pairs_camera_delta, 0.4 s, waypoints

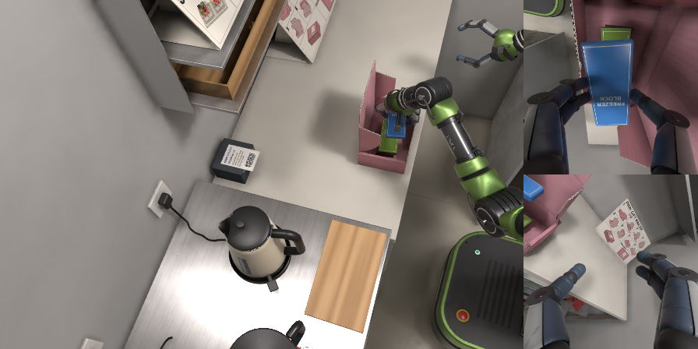R 597 -390 1360, -77 -23 60, -11 -87 -48, 72, tips 0 -45 146, 12 44 147, -12 44 147. L 417 -177 1419, 19 22 96, -95 -22 23, 53, tips 0 35 145, 12 -37 147, -12 -34 147. Base. Camera 1386, -16 -44 -88

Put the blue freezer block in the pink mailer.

R: position x=+0 y=+0 z=+0 rotation rx=+0.0 ry=-0.1 rz=+0.0 grip=-1 thumb thumb_x=+0 thumb_y=+0 thumb_z=+0 index index_x=+0 index_y=+0 index_z=+0 middle middle_x=+0 middle_y=+0 middle_z=+0 | L: position x=+3 y=+31 z=+78 rotation rx=-11.4 ry=+2.3 rz=+11.8 grip=-15 thumb thumb_x=+0 thumb_y=-15 thumb_z=-3 index index_x=+0 index_y=+15 index_z=-2 middle middle_x=+0 middle_y=+10 middle_z=-1 | base forward=+0 left=+0 turn_left=+0.0
